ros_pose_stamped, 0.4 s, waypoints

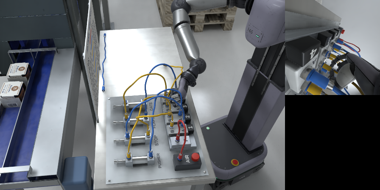R 545 33 80, 85 -25 -47, 31 95 5, 0, tips 10 31 89, 18 49 93, 6 38 53, -9 36 47. Base. Camera 939 657 893, -29 -62 -73, -91 42 -1
pose: {position: {x: 0.5454, y: 0.0333, z: 0.0798}, orientation: {x: 0.144, y: 0.844, z: -0.060, w: 0.513}}
gripper: {position: 0.0000}
thumb: {thumb_x: 0.0103, thumb_y: 0.0308, thumb_z: 0.0890}
index: {index_x: 0.0181, index_y: 0.0486, index_z: 0.0932}
middle: {middle_x: 0.0056, middle_y: 0.0382, middle_z: 0.0527}
ring: {ring_x: -0.0091, ring_y: 0.0360, ring_z: 0.0467}
base: {forward: 0.0000, left: 0.0000, turn_left: 0.000}

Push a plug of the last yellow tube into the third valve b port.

pose: {position: {x: 0.5452, y: 0.0317, z: 0.0755}, orientation: {x: 0.143, y: 0.846, z: -0.064, w: 0.509}}
thumb: {thumb_x: 0.0156, thumb_y: 0.0387, thumb_z: 0.0860}
index: {index_x: 0.0174, index_y: 0.0374, index_z: 0.0866}
